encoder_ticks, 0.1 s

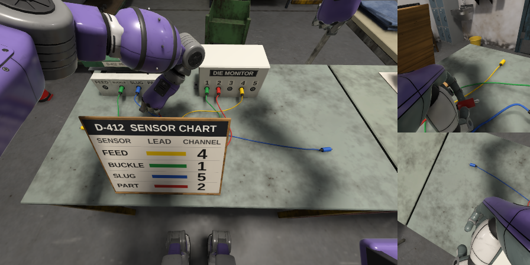R joints 140 48 -105 92 -99 93 50, 598 -316 321, 80 -31 -51, -57 -13 -82, 16, tips 17 25 106, 17 68 108, 6 43 74, -10 40 66. L joints 116 11 -120 71 -80 106 34, 499 162 79, 21 35 -91, 86 -52 0, 3, tips 18 -34 106, 19 -58 108, 7 -45 62, -10 -43 55. Torso joints 439. Base. Head 0 59. Camera 151 0 487, 51 0 -86, 0 -100 0
3643,2589,856,3097,918,3107,2613,16,17,25,106,17,68,108,6,43,74,-10,40,66,3373,2174,684,2855,1135,3255,2431,3,18,-34,106,19,-58,108,7,-45,62,-10,-43,55,439,0,0,2048,2049,2720

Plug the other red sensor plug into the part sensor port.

3643,2589,856,3097,918,3107,2613,16,17,25,106,17,68,108,6,44,74,-10,41,66,3386,2183,667,2906,1078,3231,2370,0,19,-42,102,21,-48,103,7,-45,62,-10,-43,56,439,0,0,2048,2049,2720
